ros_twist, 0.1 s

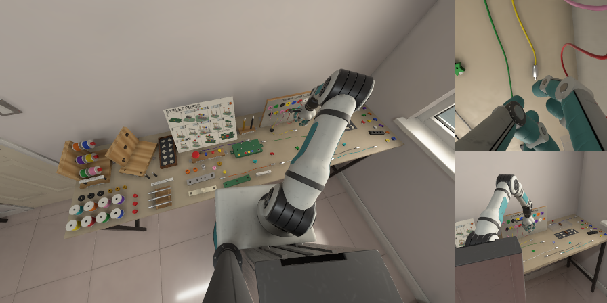R 625 -347 133, 12 -4 -99, 52 -85 10, 38, tips 0 28 100, 15 -5 147, 16 21 147, -15 22 147, -16 -5 147. Base. Camera 8 179 917, 48 -4 -88, -8 -100 0

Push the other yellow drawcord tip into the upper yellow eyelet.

twist: {linear: {x: -0.002, y: -0.025, z: -0.017}, angular: {x: 0.30, y: 0.07, z: -0.36}}
gripper: {position: 0.038}
thumb: {thumb_x: 0.000, thumb_y: 0.000, thumb_z: 0.000}
index: {index_x: 0.000, index_y: 0.000, index_z: 0.000}
middle: {middle_x: 0.000, middle_y: 0.000, middle_z: 0.000}
ring: {ring_x: 0.000, ring_y: 0.000, ring_z: 0.000}
little: {little_x: 0.000, little_y: 0.000, little_z: 0.000}
cmd_vel: {linear: {x: 0.000, y: 0.000}, angular: {z: 0.00}}
